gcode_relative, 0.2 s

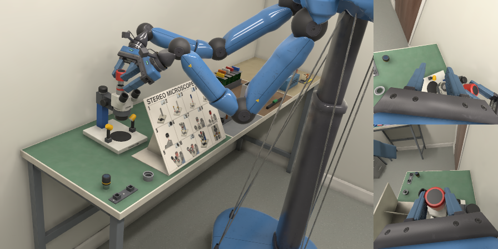R 719 109 292, 25 74 -62, 95 -31 1, 41. L 658 267 331, 76 7 -64, 40 -83 39, 47. Base. Camera 362 1542 857, 5 -89 -46, -99 -11 11

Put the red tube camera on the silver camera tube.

T1 G91 G1 X-0.1 Y0.1 Z-5.0 A0.0 B0.0 C0.0 S31.1
